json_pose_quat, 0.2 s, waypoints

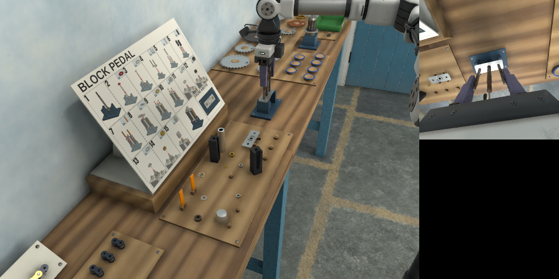R 668 -328 111, 0 0 -100, 2 -100 0, 60. Camera 354 623 643, 39 -69 -61, -89 -45 -7
{"arm": {"position": [0.668, -0.328, 0.111], "rotation": [0.002, 1.000, 0.008, 0.000], "gripper": 0.060}}

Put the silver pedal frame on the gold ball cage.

{"arm": {"position": [0.668, -0.328, 0.110], "rotation": [0.005, 1.000, 0.008, 0.003], "gripper": 0.070}}
